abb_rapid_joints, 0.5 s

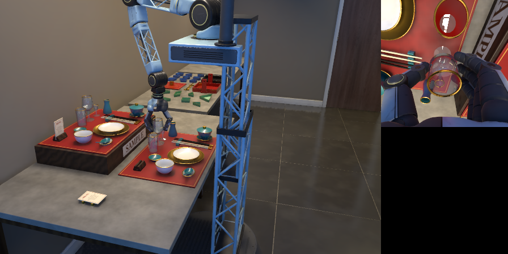R joints 24 77 4 132 6 -30 -38, 359 -102 118, 2 0 -100, 99 16 2, 61, tips 0 -46 176, 30 29 177, 0 39 179, -30 29 177. Torso joints 904. Base. Camera -301 1575 826, 25 -90 -37, -96 -27 2
MoveAbsJ [24.4,76.6,3.9,132.5,6.3,-30.3,-38.1], vmax, fine, tool0;
g_MoveTo 61.1;
Set_thumb [0.0,-45.9,175.6];
Set_index [30.3,29.1,177.5];
Set_middle [0.0,38.5,179.2];
Set_ring [-30.3,29.0,177.4];
Set_torso [903.9];
Set_base [0.0,0.0,0.0];

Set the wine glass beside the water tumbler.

MoveAbsJ [24.2,77.4,3.8,131.8,6.1,-30.6,-37.9], vmax, fine, tool0;
g_MoveTo 46.4;
Set_thumb [0.0,-39.4,174.8];
Set_index [30.3,29.7,177.6];
Set_middle [0.0,29.6,177.5];
Set_ring [-30.3,29.6,177.5];
